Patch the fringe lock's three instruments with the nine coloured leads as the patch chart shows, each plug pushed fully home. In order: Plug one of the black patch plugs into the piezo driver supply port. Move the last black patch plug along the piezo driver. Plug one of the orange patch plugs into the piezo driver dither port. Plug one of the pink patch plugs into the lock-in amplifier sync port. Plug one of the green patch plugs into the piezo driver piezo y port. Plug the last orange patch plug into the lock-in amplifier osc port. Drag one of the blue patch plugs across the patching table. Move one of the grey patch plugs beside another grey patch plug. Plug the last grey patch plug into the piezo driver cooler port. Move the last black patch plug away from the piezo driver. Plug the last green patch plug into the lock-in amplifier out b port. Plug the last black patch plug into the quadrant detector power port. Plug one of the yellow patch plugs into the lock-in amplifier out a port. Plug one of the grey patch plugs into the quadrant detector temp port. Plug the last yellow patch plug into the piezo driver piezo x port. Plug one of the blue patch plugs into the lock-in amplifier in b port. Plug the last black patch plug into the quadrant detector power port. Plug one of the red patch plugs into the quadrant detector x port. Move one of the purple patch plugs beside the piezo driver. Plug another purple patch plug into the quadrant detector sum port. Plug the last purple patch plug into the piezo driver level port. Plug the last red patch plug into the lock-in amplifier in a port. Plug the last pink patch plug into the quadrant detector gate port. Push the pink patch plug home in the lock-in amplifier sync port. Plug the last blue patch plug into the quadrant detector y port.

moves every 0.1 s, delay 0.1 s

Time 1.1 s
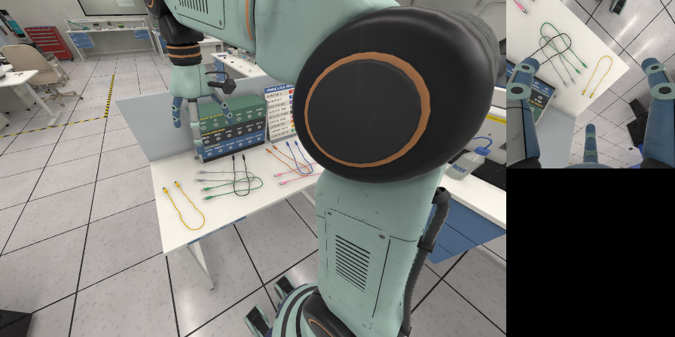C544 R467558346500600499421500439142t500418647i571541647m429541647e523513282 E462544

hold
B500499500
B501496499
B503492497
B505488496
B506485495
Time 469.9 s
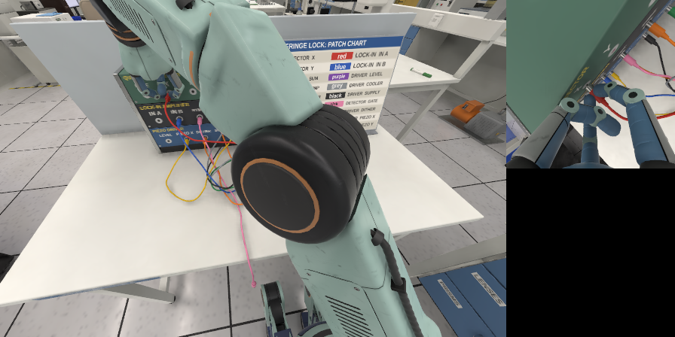C549 R443550359488588546521548415017t500528600i511506644m491503644e510531277 E491549

R500501505
hold
hold
Rt500500499i501501498m501501497
Ri508504499m492504499
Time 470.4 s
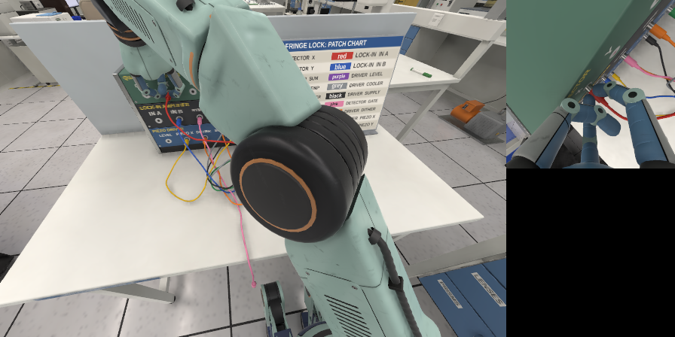C549 R443550359488588546521548415017t500528601i511506644m491503644e510531277 E491549

hold
Rt500500501i508504499m492504499
Rt500499500i504502500m493504500
Rt500497499i500501501m498502501
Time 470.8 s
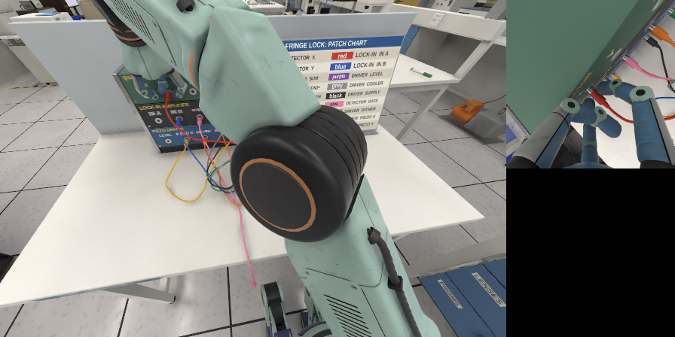C549 R443550359488587547521548415029t500528599i518510642m483507642e510531277 E491549

Rt500496499i498499501m500500501
Rt500495500i498499501m502499501
Rt500497502
Rt500499504
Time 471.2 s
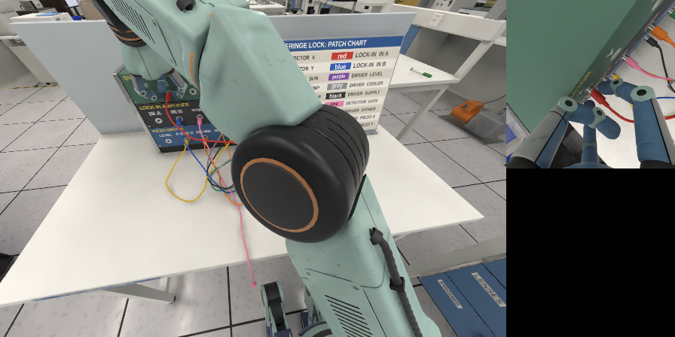C549 R443550359488587547521549415027t500525597i517510643m482508643e510531277 E491549

Rt500502506
Rt500505508
R499500500t500507506
R500492493t500508502
R503482484t500505499
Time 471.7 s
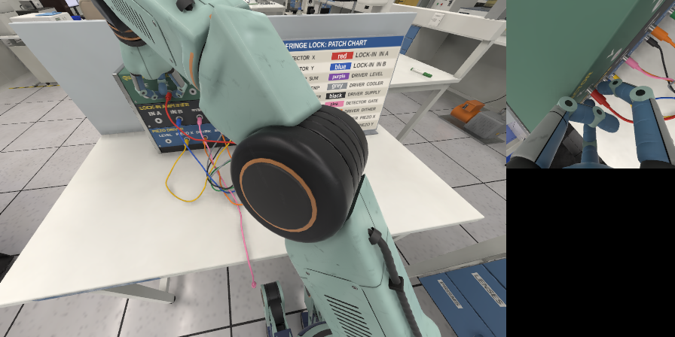C549 R443550359488587547521549415030t500530606i517510643m483508643e510531277 E491549

R510475472t500499497i499499502m501500502
R517474464500501499500t500496498i498499503m502501503
R531479463500503499500t500495498
R542487468500504499500
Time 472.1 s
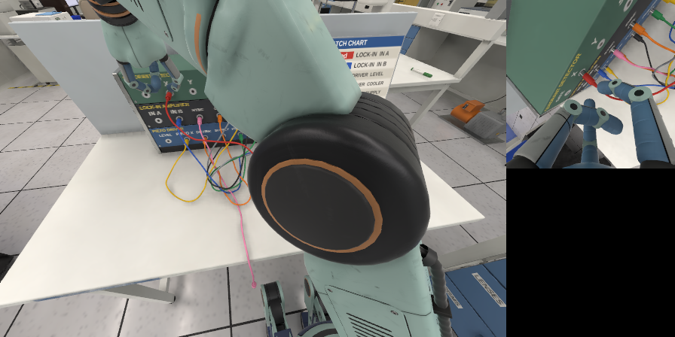C549 R449539347489587547520549415029t500531603i516509646m484508645e521520267 E491549

R550491473500504499500
R552494476499504498500
R553498481499505498500
R554501486499506499500
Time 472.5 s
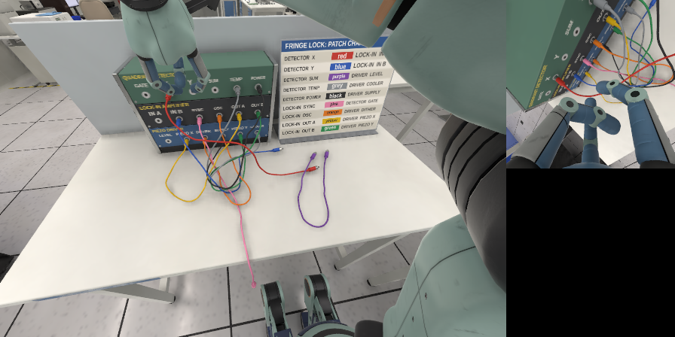C549 R471536335493587549515549414026t500528603i515509646m485509646e544510255 E491549

R557503490499506499500
R556505493499505499500
R556507494500506499500
R556509495500506499500
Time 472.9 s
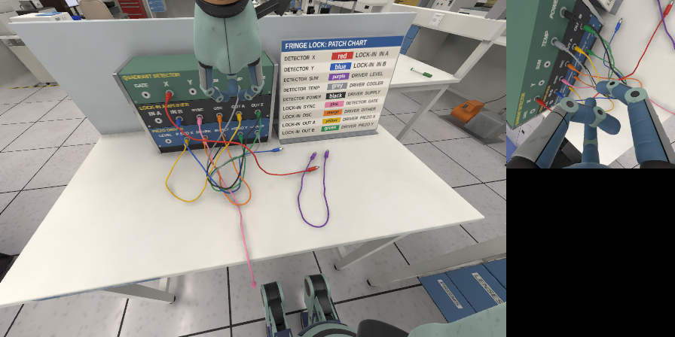C549 R495538331497587549508549413026t500528602i515509646m485509646e560508242 E491549

R556514498500506499500
R552520502500507499500
R548527506500507499500
R546531509500507499500
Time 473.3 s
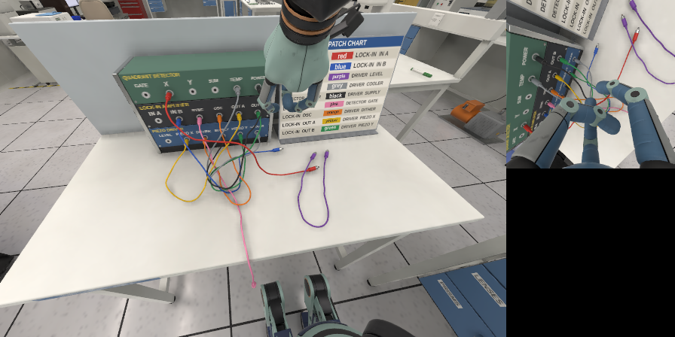C549 R519545331502587549500549413026t500528602i515509646m485509646e565507227 E491549

R544533511501508500500
R542535512501508500500
R539538515501507499500
R535542519501508499500
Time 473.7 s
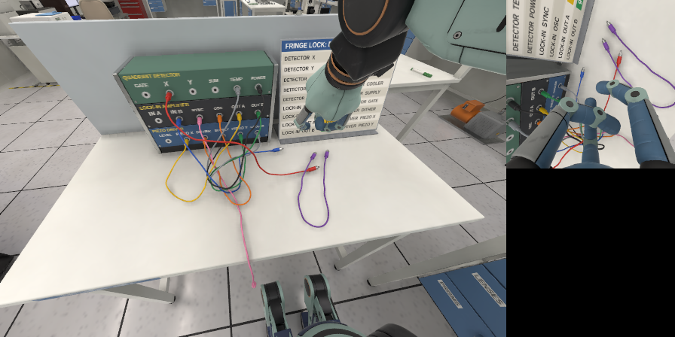C549 R539560336507587549490550414026t500528602i515509646m485509646e557507221 E491549

R529544522501508500500
R524543523501508500500
R518535519502506500500
R512526515502505500500
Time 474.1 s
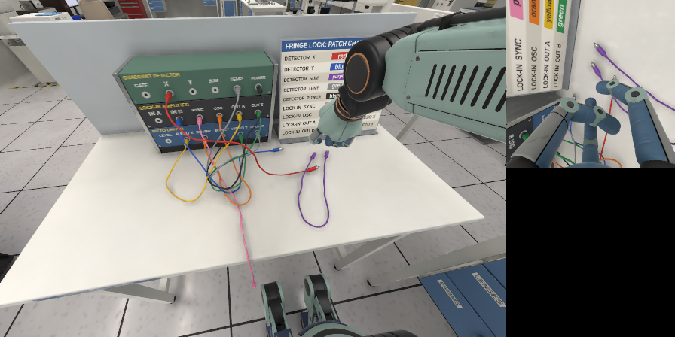C549 R551578345513586549480551416026t500528602i515509646m485509646e551506230 E491549

R506514508
hold
hold
hold
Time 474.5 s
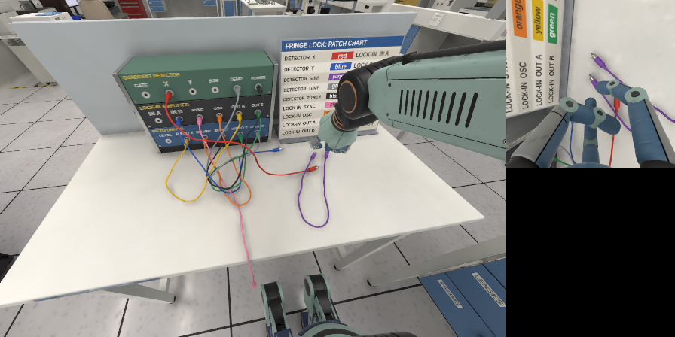C549 R553584347514586550477552417026t500528602i515509646m485509646e550506232 E491549

R497502500499503499500
R494505500498506498500
R490507500499508497500
R488508499501511496500
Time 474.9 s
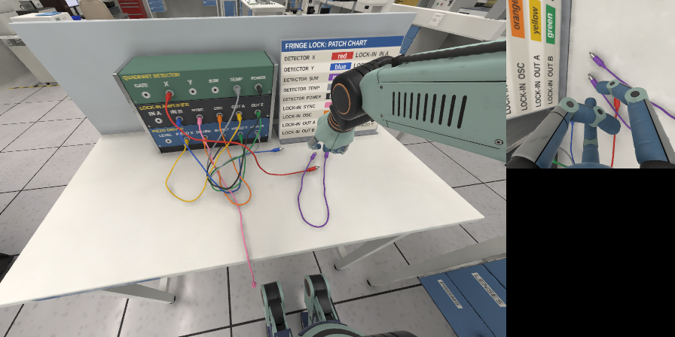C549 R552585347519586547474551418026t500528602i515509646m485509646e552507235 E491549

R486509498504512496500
R486510498506511496500
R486510498509510496500
R487509498511508497500
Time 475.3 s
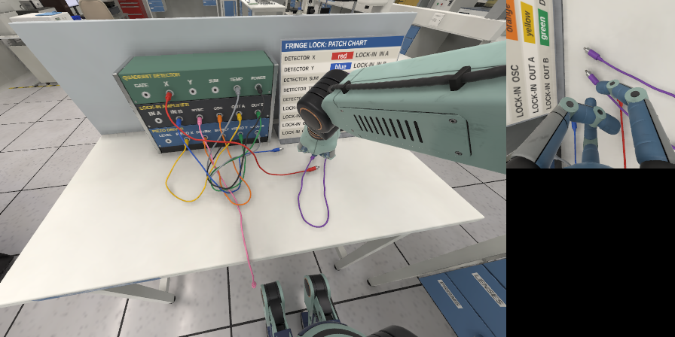C549 R546589346532581549464558427026t500528603i515509646m485509646e554507240 E491549

R490508498510506499500
R493506498509504500500
R496503499
hold
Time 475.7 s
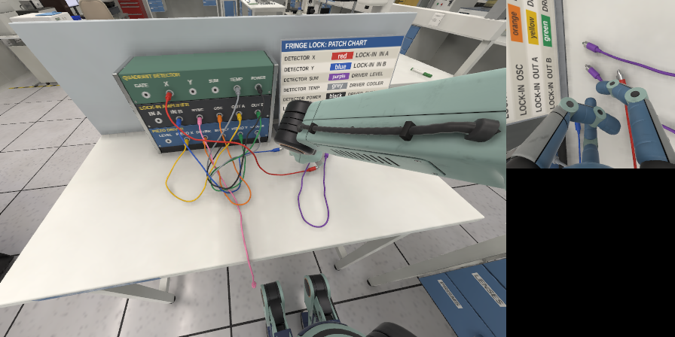C549 R543591346538573557460569439026t500528602i515509646m485509646e555507241 E491549

R500501500500500500500
hold
R500500500
R501501501
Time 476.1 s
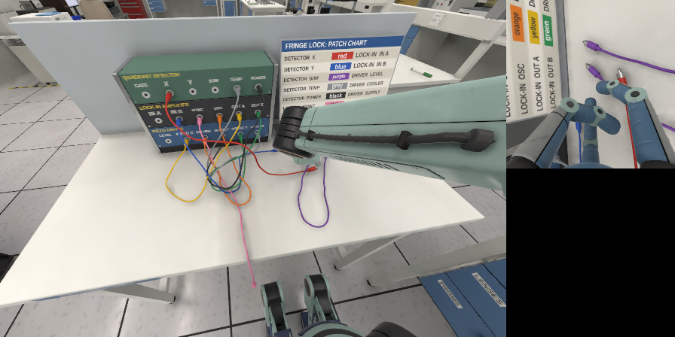C549 R542592346538572557460569439026t500528602i515509646m485509646e555507241 E491549

R507505506
R513510511
R516514513
R516517513
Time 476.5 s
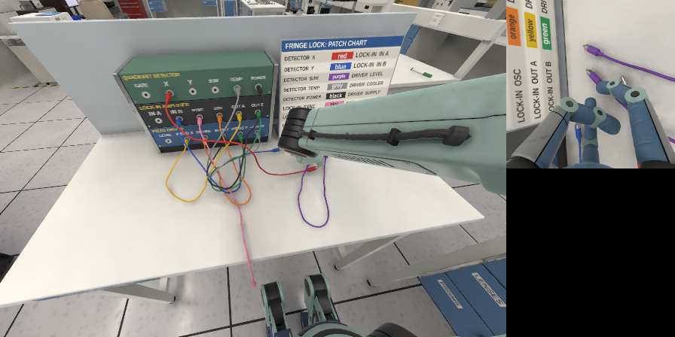C549 R547595350538573557460569439026t500528602i515509646m485509646e552507244 E491549

R511518510
R505516505
R501509501
R501504500i500502502m500502502
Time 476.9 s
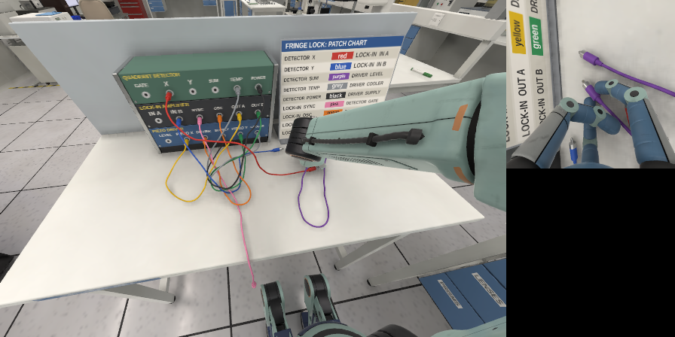C549 R550601353538572557460569439024t500528602i514506645m485506645e550508248 E491549

Ri501506503m499506503
Ri502509504m499509504
Ri504513504m498513504
Ri499510503m504510503
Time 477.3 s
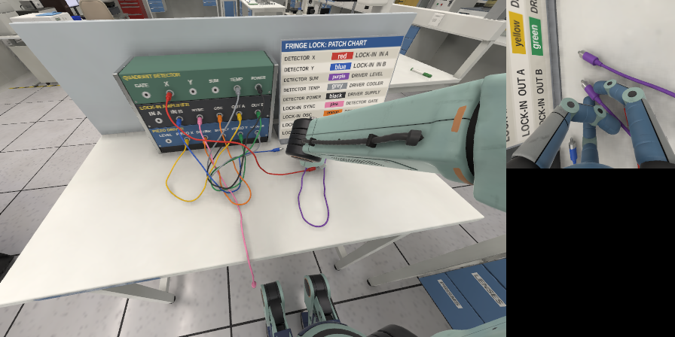C549 R550601353538572558460569440023t500528603i514506646m486506646e551508248 E491549

Ri482495490m519495490
hold
Rm516497491
Ri484499493m514500493
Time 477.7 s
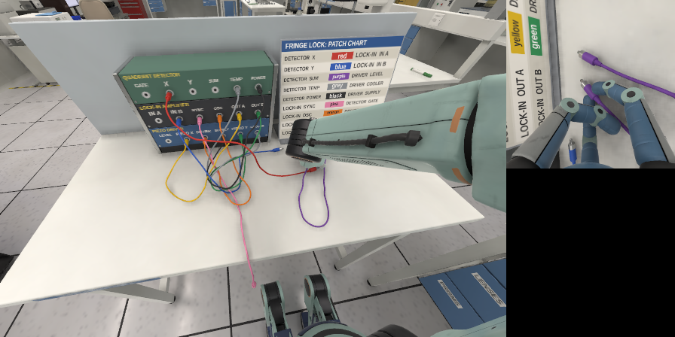C549 R550602353538572557460569439019t500528602i512503644m489503645e550508248 E491549

Rm514502494
hold
Rt500500498i485500493
hold
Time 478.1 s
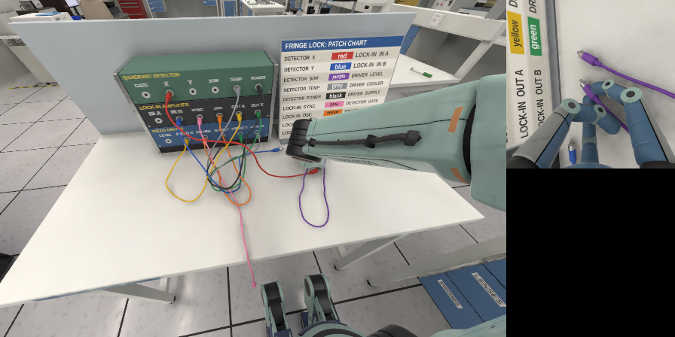C549 R550602353538572557460569439019t500528602i511503645m489503645e550508248 E491549

hold
hold
hold
hold
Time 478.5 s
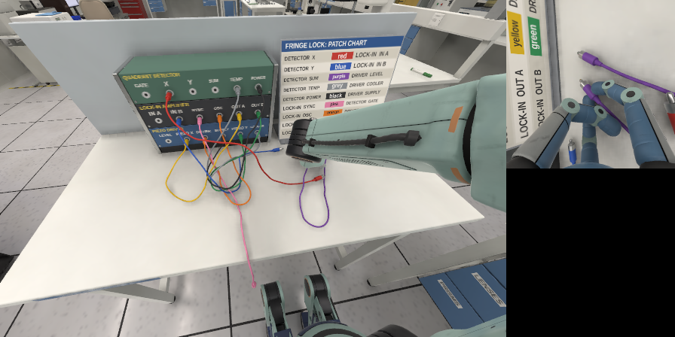C549 R550602353538572557460569439019t500528600i511503645m489503645e550508248 E491549

hold
hold
hold
hold
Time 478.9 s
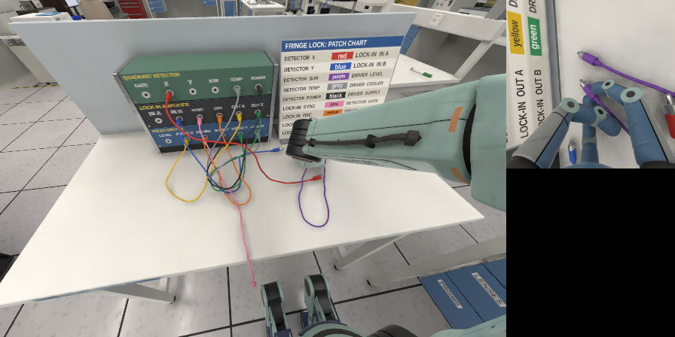C549 R550602353538572557460569440019t500528601i511503645m489503645e550508248 E491549

R500498500
R500496500
R500493499
R499491499
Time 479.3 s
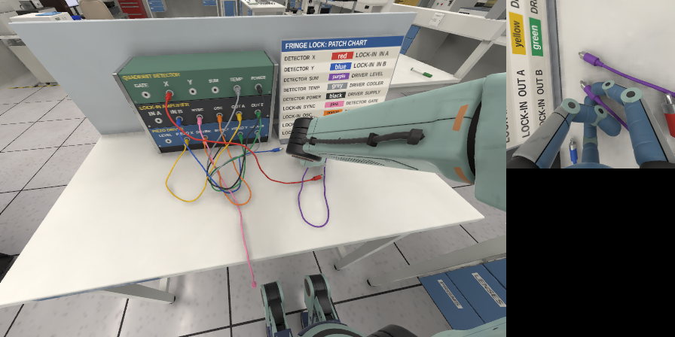C549 R550600352538573557460569439019t500528600i511503644m489506646e551508247 E491549

R499488500
R499484499
R496471493500497500500
R491459486500495500500
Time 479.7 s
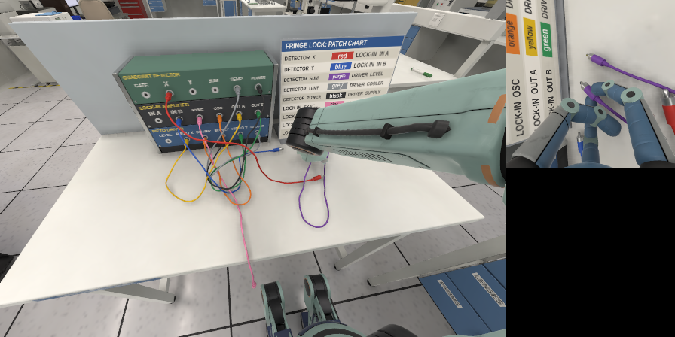C549 R549592351537573558461569439019t500528601i511503644m489507646e553507241 E491549

R486455479500492500500
R482457475500490499500
R479460474500489499500
R476460474500489500500
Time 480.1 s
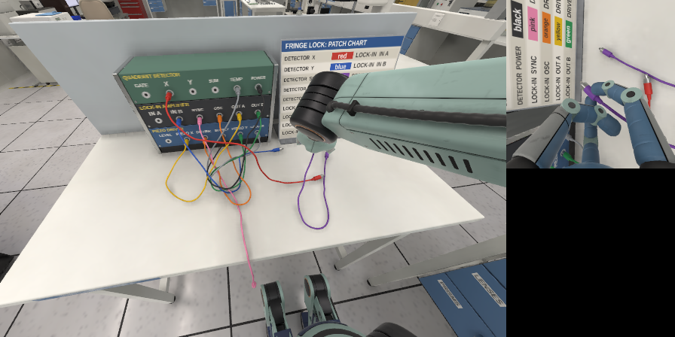C549 R541573341529572563471570434019t500528601i511503644m489507646e562507226 E491549

R473462478499489500500
R468463482499489500500
R464465486499489500500
R460466489499488500500
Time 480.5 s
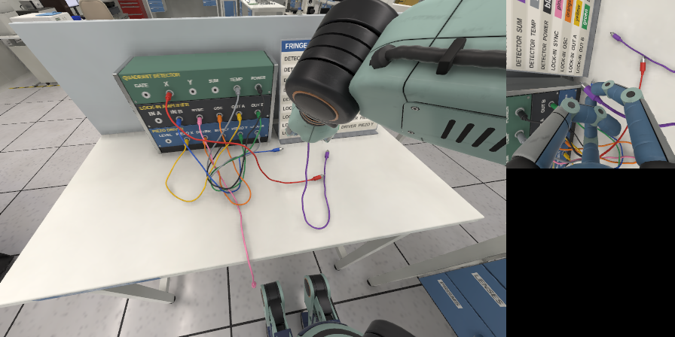C549 R528557333519572567482569430019t500528600i511503644m489507646e572509224 E491549

R458468492499488500500
R456471494499488501500
R453477499499488501500
R450485504500487501500
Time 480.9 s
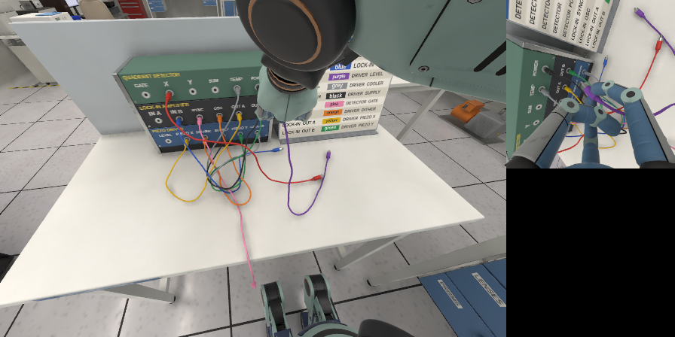C549 R509544330507573568495568427019t500528601i511503644m489507646e572509235 E491549

R449494508500487501500
R448499512499487501500
R450503518499489501500
R454508523500491501500
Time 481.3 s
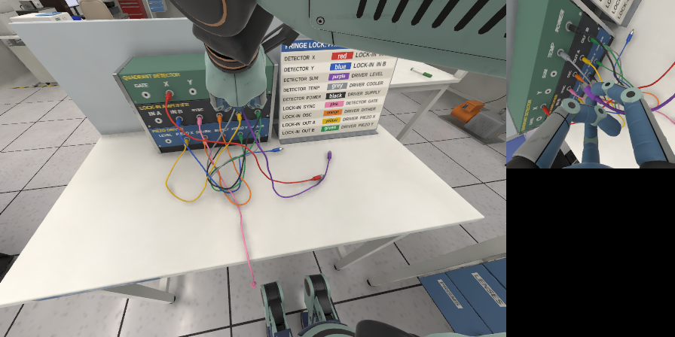C549 R486543335494574567507567426020t500528600i511503644m489507646e561508244 E491549

R465515531501494501500
R476518537
R486516534500499500500
R493511526
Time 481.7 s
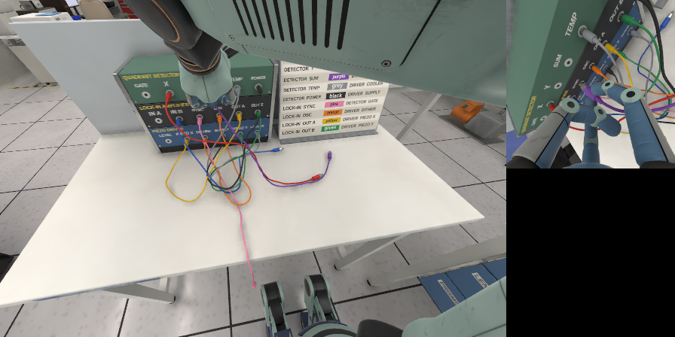C549 R475549349490574566511567426020t500528600i511503644m489508646e548509252 E491549

R498505514
R500502505501500501500
hold
hold
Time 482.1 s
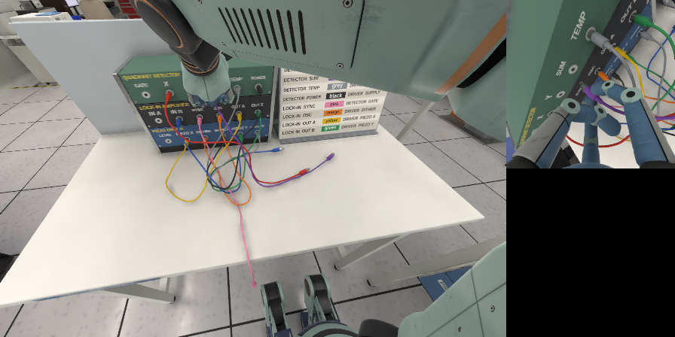C549 R474551353490574567511567427019t500528601i511503644m489508646e546510254 E491549

hold
hold
hold
hold
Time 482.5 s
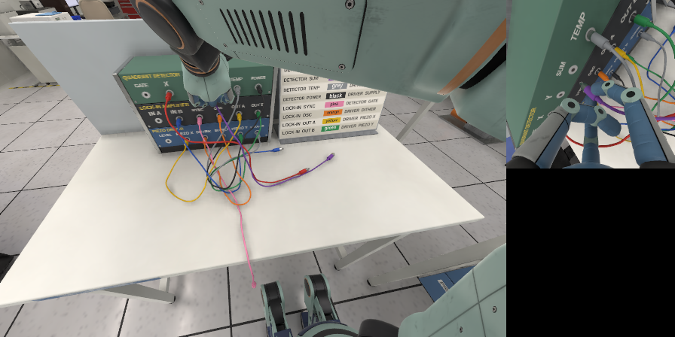C549 R474551353490574567511567427020t500528600i511503644m489508646e546510254 E491549

hold
hold
hold
R501500504502504500500
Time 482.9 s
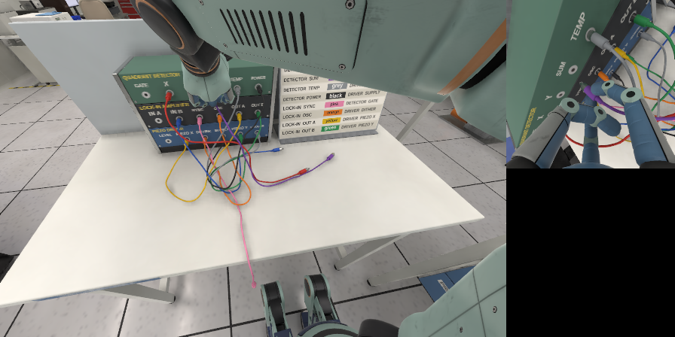C549 R474551353490574567511567427019t500528601i511503644m489508646e546510254 E491549

R501500508504508500500
R500500510504507500500
R499500509503505500500
R500500507
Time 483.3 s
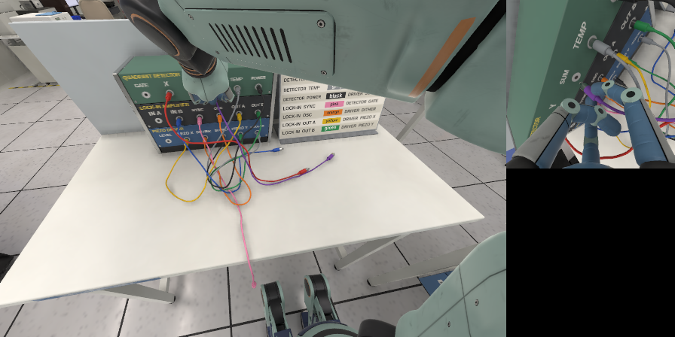C549 R475551357496570571504571430020t500528600i511503644m489508646e544511256 E491549

R500500505
R500500505
R499500504
R499501504
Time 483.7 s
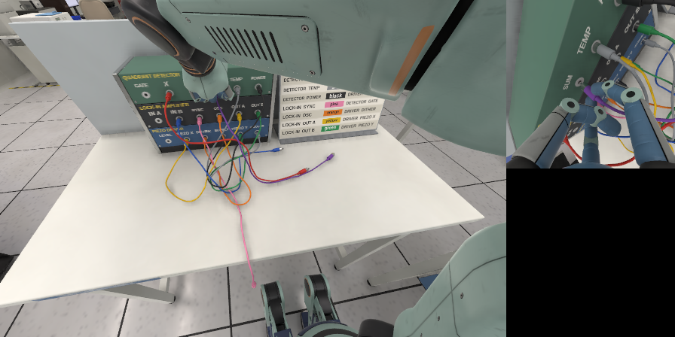C549 R474551359497570571503571430020t500528600i511503644m489508646e542511257 E491549

R499501504
R499500503
hold
hold
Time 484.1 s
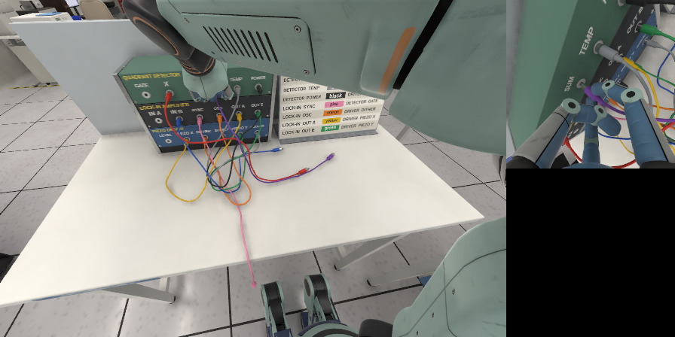C549 R474551360497570571503571430020t500528601i511504644m489509646e542511258 E491549

Ri489496496m509493497
Ri483493489m515489490
hold
R500500502t500500501i484495490
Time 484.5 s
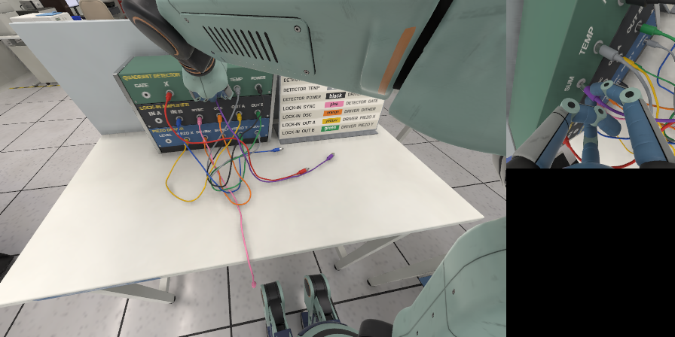C549 R474551360497570571503571430018t500528600i510500643m488505646e542511258 E491549

Ri485499492m516494490
Rt500500502i486500493m516495491
hold
hold
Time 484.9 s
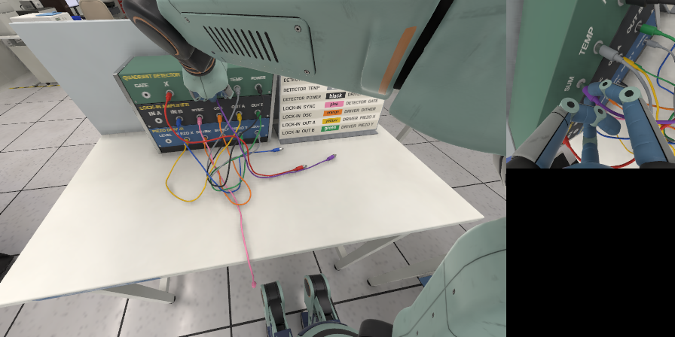C549 R474551360497570571503571430018t500528602i510499642m488505645e542511258 E491549

hold
hold
hold
hold
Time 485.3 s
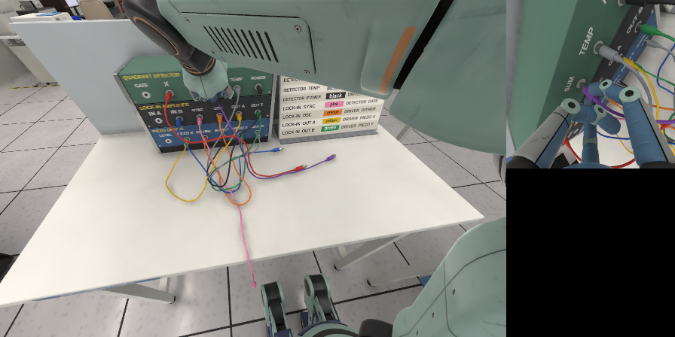C549 R474551360497570571503571430018t500528603i510499642m488506645e542511258 E491549

Rt500500499i508505500m493504500
Ri508504499m492504499
Ri508504499m492504499
Rt500500501i510506501m494503500
